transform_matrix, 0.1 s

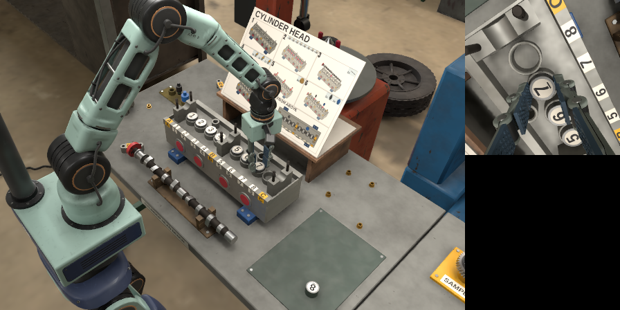R 497 -93 155, 0 0 -100, -97 24 0, 34. Base. Camera -175 -737 1120, 47 53 -71, 75 -66 0
matrix: -0.239 -0.971 0.000 0.497 -0.971 0.239 -0.001 -0.093 0.001 -0.001 -1.000 0.155; gripper: 0.034
base: 0.000 0.000 0.000

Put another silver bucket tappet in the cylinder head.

matrix: -0.239 -0.971 0.001 0.497 -0.971 0.239 -0.002 -0.093 0.001 -0.001 -1.000 0.155; gripper: 0.044
